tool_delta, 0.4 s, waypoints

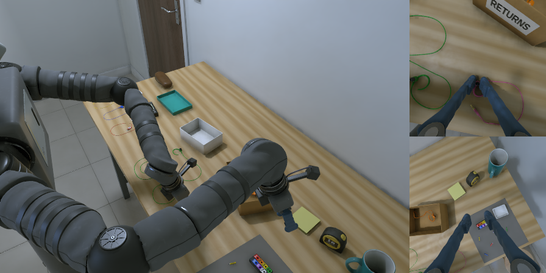R 186 702 497, 33 94 8, 23 0 -97, 34. L -90 901 700, 25 95 18, 59 0 -81, 10. Camera 917, -2 64 77, 100 4 0

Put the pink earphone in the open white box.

R500500500500500500500 L503500490500500500490
